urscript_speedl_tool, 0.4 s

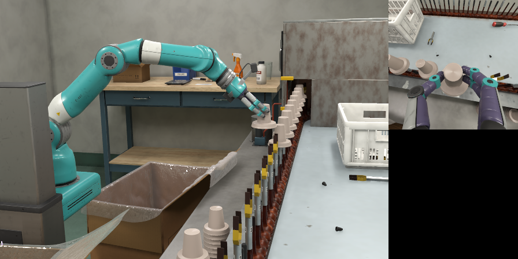R 192 254 1373, 75 66 -6, -9 0 -100, 27, tips 0 -21 122, 10 19 123, -10 21 123. Camera 635, -1 22 98, 100 3 0

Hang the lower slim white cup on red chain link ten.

speedl(in_tool([-0.021, 0.037, 0.104, -0.04, 0.01, 0.04]), a=5)
rq_move(227)
set_thumb([0.000, 0.000, 0.000])
set_index([0.000, 0.000, 0.000])
set_middle([0.000, 0.000, 0.000])
